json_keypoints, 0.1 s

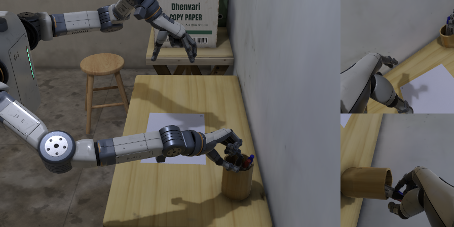R 703 -180 136, 74 -16 -65, 36 92 18, 17, tips 15 24 124, 16 69 125, 6 43 74, -10 40 66, -22 39 60. L 525 106 307, 0 0 -100, -100 0 0, 96, tips 15 12 123, 24 -105 124, 6 -106 125, -10 -40 66, -22 -39 60. Camera 557 -998 819, -3 84 -54, 100 3 -1
{"right": {"points": [613.9, -160.3, 214.0, 696.5, -196.8, 132.8, 709.6, -163.1, 139.4], "thumb": [15.2, 24.4, 124.2], "index": [15.6, 69.0, 124.9], "middle": [6.1, 43.4, 74.1], "ring": [-10.1, 40.0, 66.1], "little": [-21.7, 39.1, 59.6]}, "left": {"points": [525.1, 106.0, 427.3, 467.0, 106.0, 307.3, 583.0, 106.0, 307.2], "thumb": [15.1, 12.3, 123.0], "index": [23.9, -105.4, 124.4], "middle": [6.0, -106.2, 125.3], "ring": [-10.1, -40.4, 66.4], "little": [-21.6, -39.0, 59.7]}}

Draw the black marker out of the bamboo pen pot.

{"right": {"points": [615.6, -159.9, 212.8, 698.1, -196.7, 131.7, 711.4, -162.7, 138.4], "thumb": [15.4, 24.2, 124.2], "index": [15.4, 69.2, 124.9], "middle": [6.1, 43.2, 74.1], "ring": [-10.1, 40.0, 65.4], "little": [-21.4, 39.0, 59.0]}, "left": {"points": [525.1, 106.1, 427.4, 467.0, 106.0, 307.4, 583.0, 106.0, 307.3], "thumb": [15.0, 12.0, 123.1], "index": [23.1, -105.6, 124.3], "ring": [-10.2, -40.0, 65.9], "little": [-20.8, -39.5, 59.3]}}
